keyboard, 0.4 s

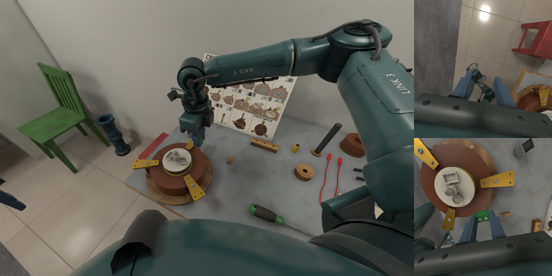R -25 360 343, 4 100 -1, 39 0 92, 25. L -408 330 101, 0 100 0, 44 0 90, 46. Base. Head -18 46. Camera 512, 0 72 70, 100 0 0

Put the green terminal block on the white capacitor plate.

R> a71 r19 s12 e2 x25
